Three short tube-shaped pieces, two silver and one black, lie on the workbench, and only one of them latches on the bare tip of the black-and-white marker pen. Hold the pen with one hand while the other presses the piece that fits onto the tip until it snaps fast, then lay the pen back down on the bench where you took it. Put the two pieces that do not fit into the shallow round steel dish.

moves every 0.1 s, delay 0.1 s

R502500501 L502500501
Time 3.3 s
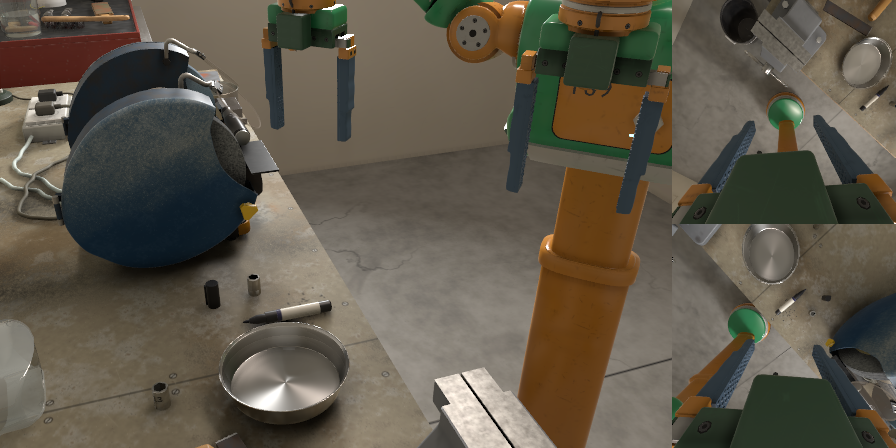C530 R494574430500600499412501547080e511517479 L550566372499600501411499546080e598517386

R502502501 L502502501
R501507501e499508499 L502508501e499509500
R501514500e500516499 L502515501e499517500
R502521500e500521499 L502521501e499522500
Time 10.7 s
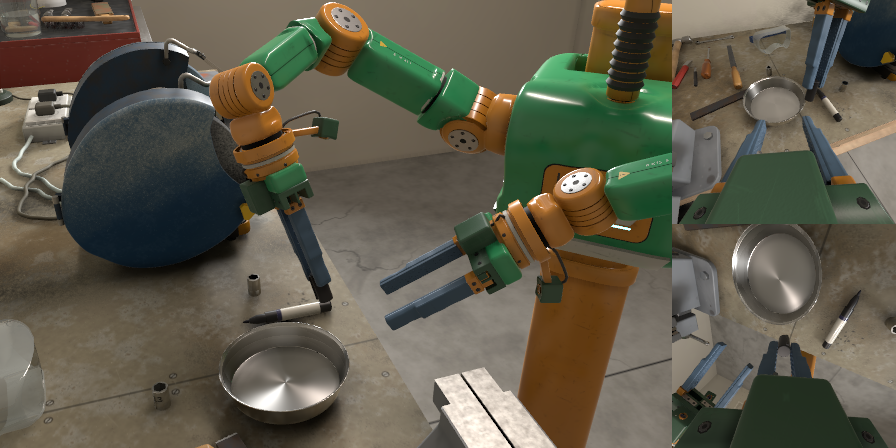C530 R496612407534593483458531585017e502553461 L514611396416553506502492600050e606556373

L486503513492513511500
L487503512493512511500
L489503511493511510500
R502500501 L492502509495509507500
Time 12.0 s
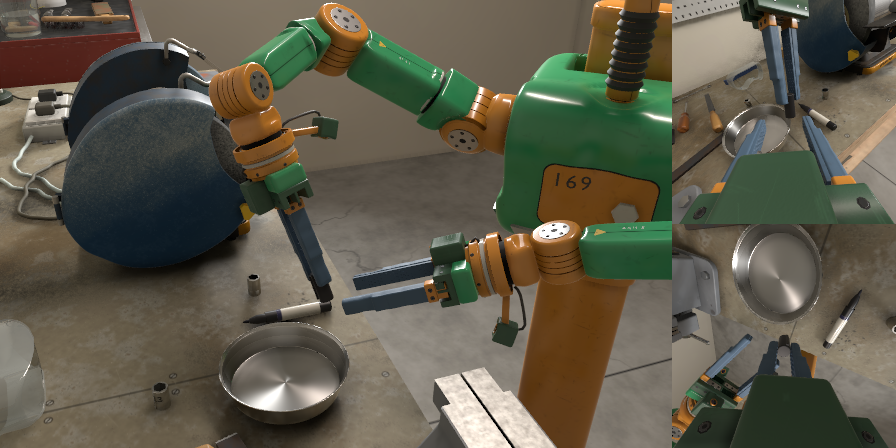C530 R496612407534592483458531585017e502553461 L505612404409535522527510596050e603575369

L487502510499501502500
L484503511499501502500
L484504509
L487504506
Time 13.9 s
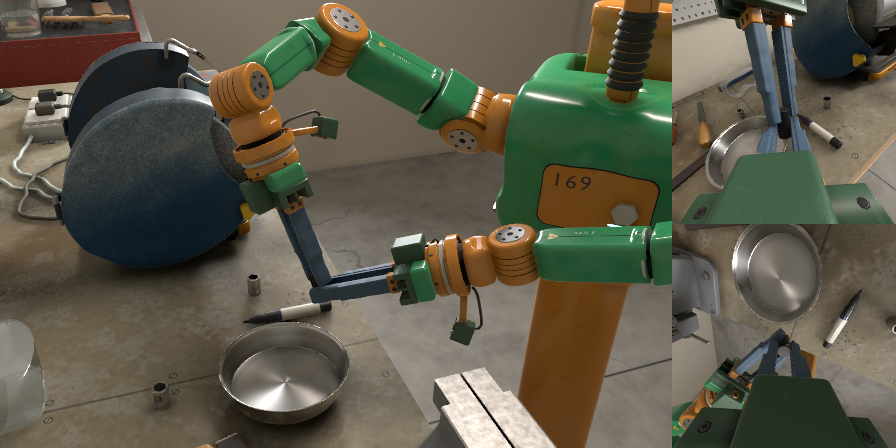C530 R496612407534592483458531585017e502553461 L495615409408533522527511596017e594580375

L502500502499501500500
hold
hold
R501497501
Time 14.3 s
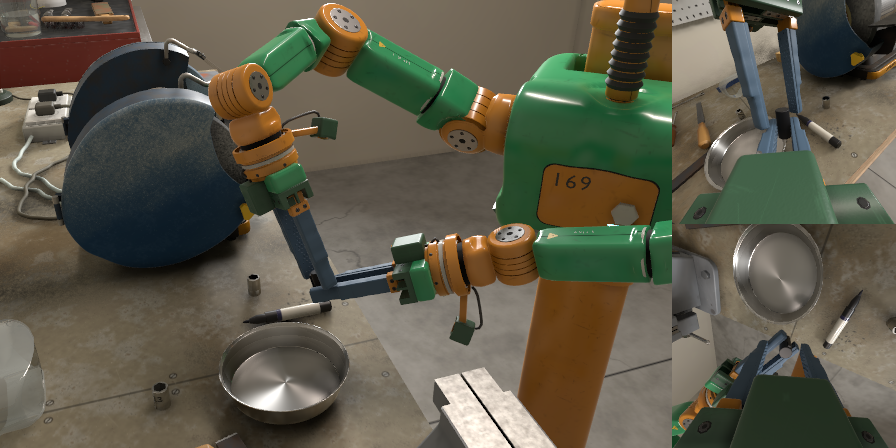C530 R496612406535592483458531585045e502553461 L495615409408533522527512595017e594580375

R500493502
R498492505501501502500 L505498500
R495493508502502504500 L511496498
R494500512504504506500 L518493496501500500500e512491491
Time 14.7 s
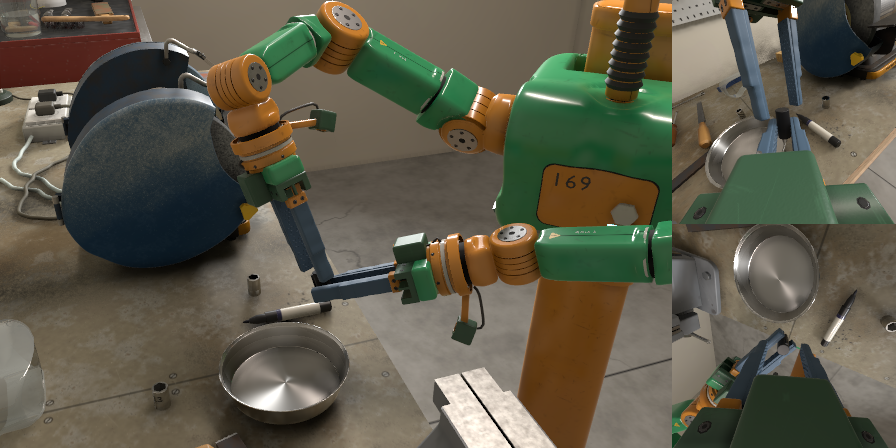C530 R495610408533593484458530586045e502552461 L496615409408533522527512596017e594580375

R494511516506506509500 L525490494504499499500
R494520519507507512500 L524490492508499498500
R493525521508507514500 L517491492512499498500
R493525520508507513500 L509493492515499497500
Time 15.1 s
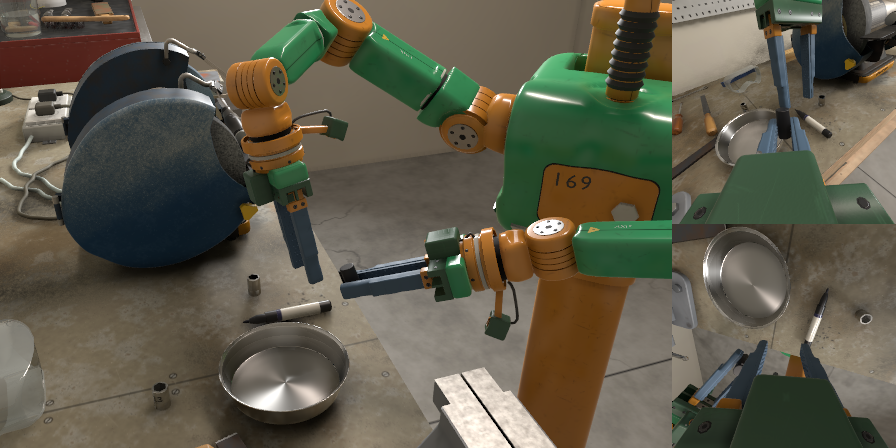C530 R492615414518598490462517591045e503551466 L504611406409533524526503596017e602576370

R493523519508507512500 L505494492517498496500
R494519515506506510500 L503494492518498496500
R497512511504504507500 L503493492518498497500
R499506507502502504500 L504493492518498497500
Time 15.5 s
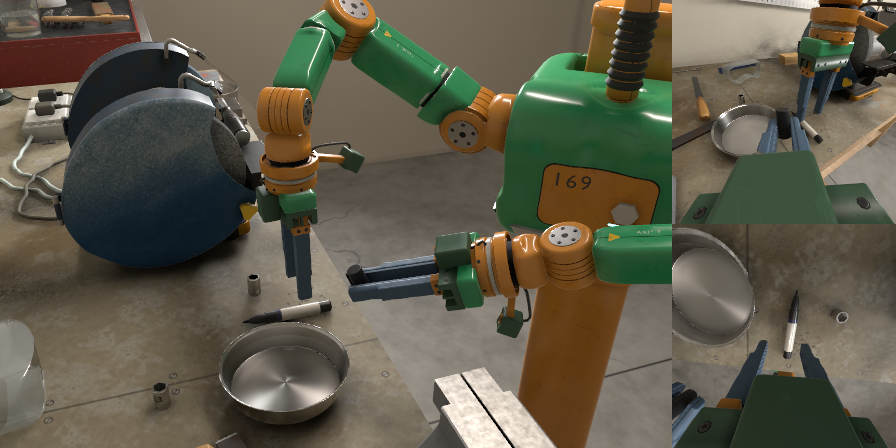C530 R489625421502600499469502595045e505550468 L506608402410532530523478595017e606575367

R501502503501501502500 L504494492518498497500
L503494492517498496500
L503495493516498496500
L503496494513498497500
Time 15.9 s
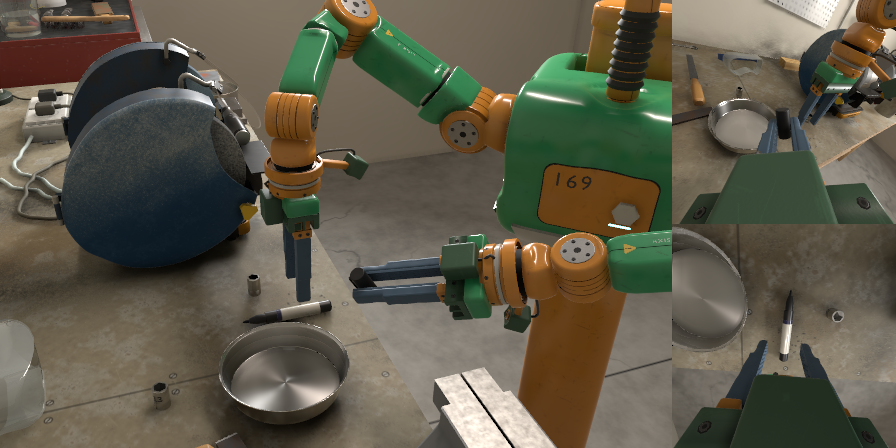C530 R489626422500600500471500596045e505549468 L507605399411530535519453586017e608574367

L503497496509499499500
L502498498505499499500
hold
L501499501500500500500
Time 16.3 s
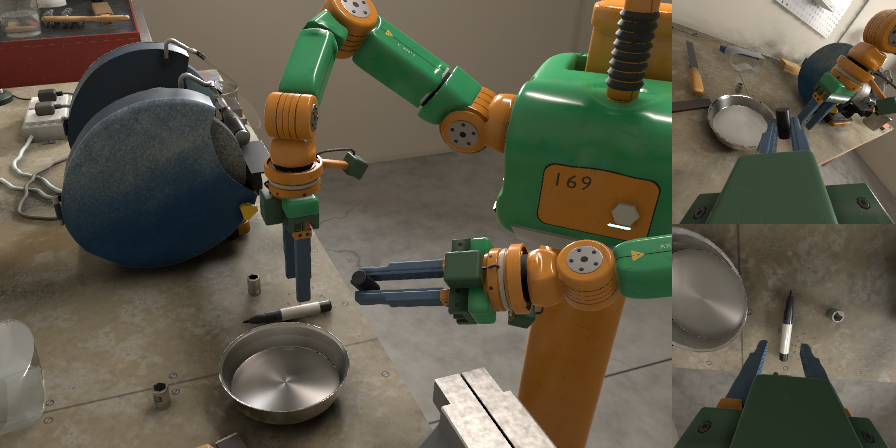C530 R489626422500600500471500596045e505549468 L507604397411528537515442580017e609573366

hold
hold
R501504501
R501509502
R501515503
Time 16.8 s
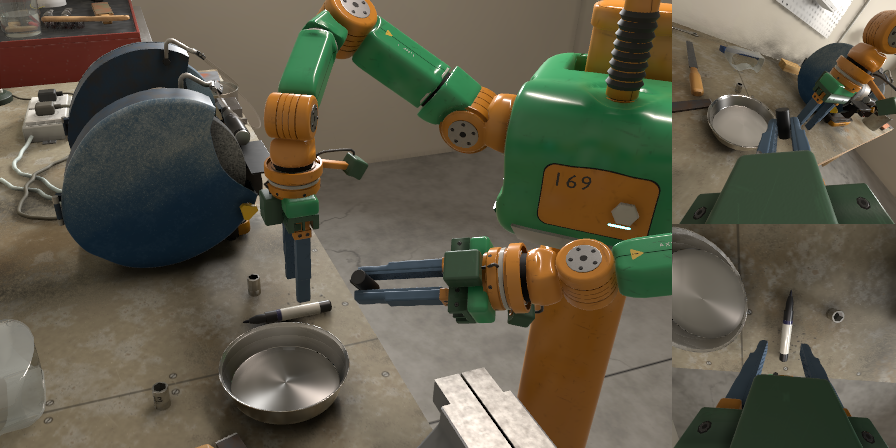C530 R489626422500600500471500596045e505549468 L507604397411528537516443580017e609572367

R501520502
R501520502500501501500
R501518502
R501513501
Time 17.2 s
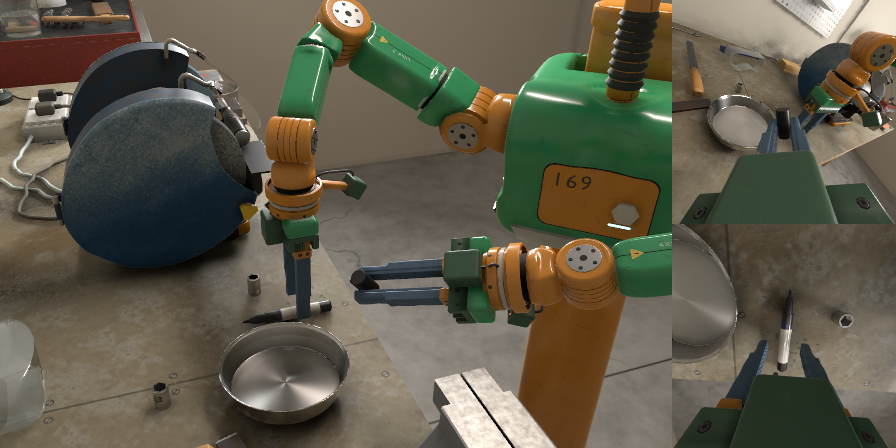C530 R489634423500600500471500596045e503552467 L507604397411528537516443580017e609572367

R501507500500500500500
R501502500
hold
R501500501
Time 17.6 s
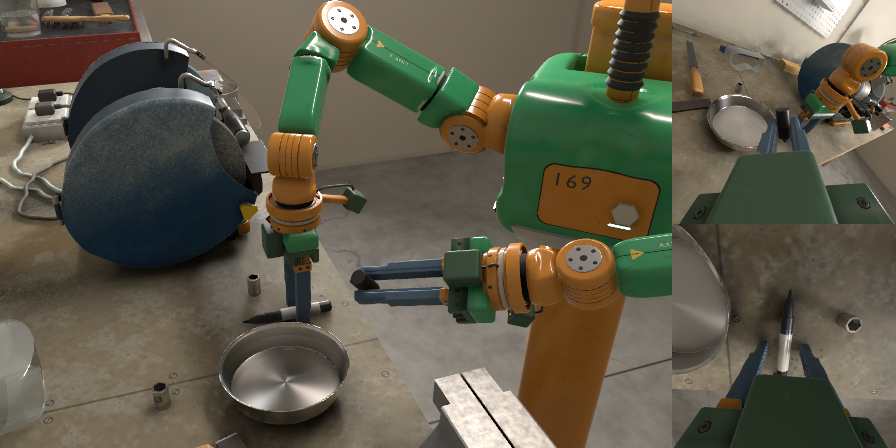C530 R489638423500600500471500596045e502553466 L507604397411528537516443580017e609572366

hold
R501500501500500500460
R502499501500500500460
R502499501500500500464
hold
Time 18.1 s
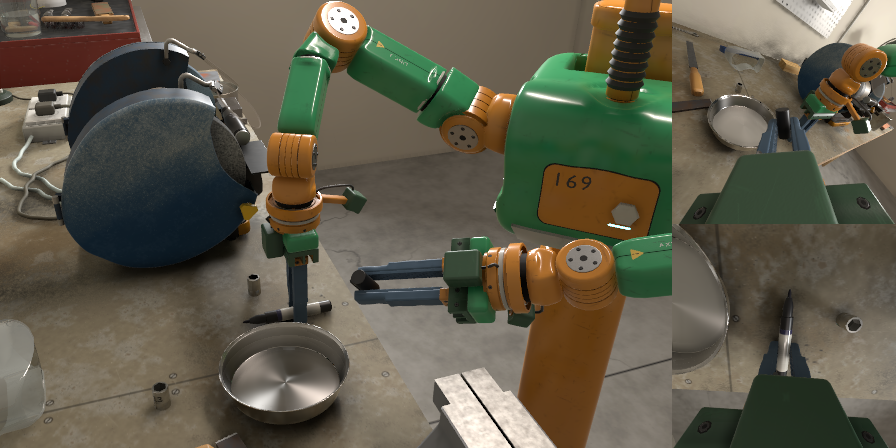C530 R489638423500600500471500596015e502553466 L507604397411528537516443580017e609572366

R501499500 L502500501501500500500
R501495500 L501499501503500500500
R502489501 L499498500506499499500
R502480501500499500500e506491503 L496496500510499498500
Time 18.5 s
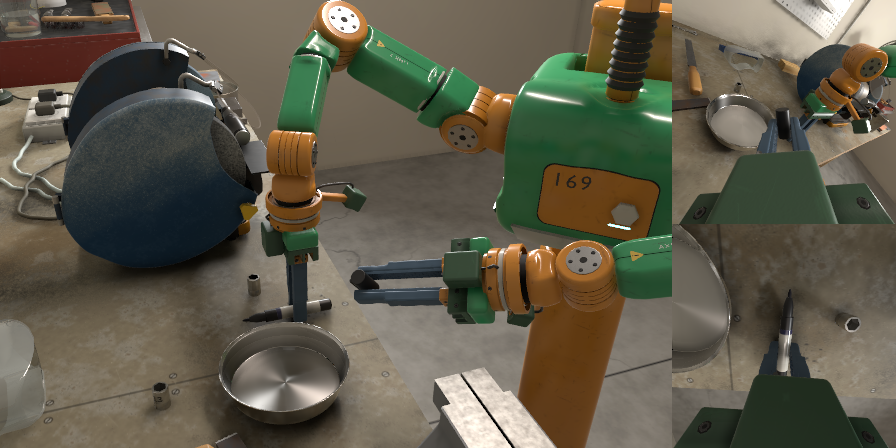C530 R489637423500600500471500596015e502553466 L507604397412527538515440579017e608573366

R503473500500498500500 L494494500514499497500
R507471499499495500500 L492494500517498496500
R511473499497491500500 L492494500518498496500
R514476498496486500500 L492493499519498496500
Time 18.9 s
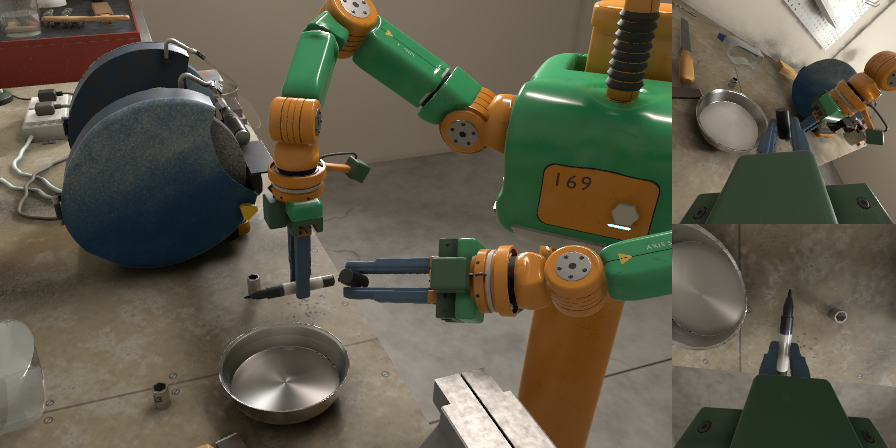C530 R490626422500600499466501594015e505549469 L503602397412524542510424564017e605571368

R518479497496483500500 L492492499519498496500
R519481497496482500500 L491493499519497496500
R519481496496482500500 L491493500518497496500
R519481496496482500500 L492493500518498496500
